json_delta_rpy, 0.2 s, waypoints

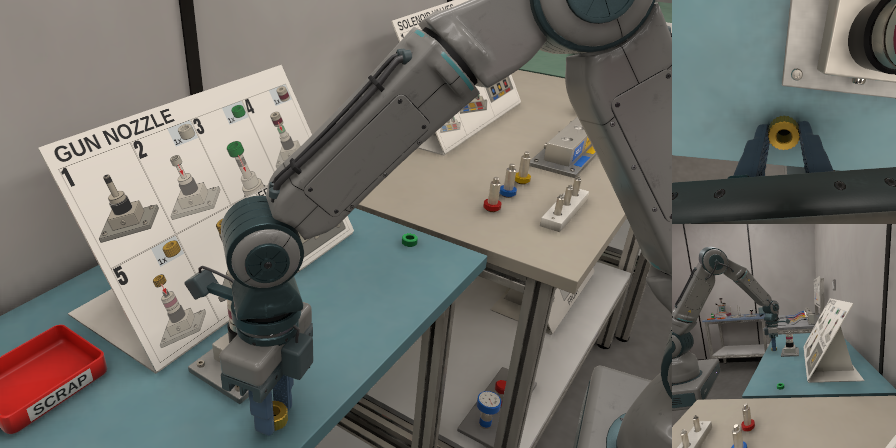R 486 172 16, 0 0 -100, 2 -100 0, 30. Camera 206 574 547, 39 -77 -51, -89 -45 0

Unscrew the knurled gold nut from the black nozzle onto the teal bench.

{"arm": {"position": {"x": 0.0, "y": 0.0, "z": -0.1}, "rotation": {"roll": 0.0, "pitch": 0.1, "yaw": 0.0}, "grip": 0.00}}
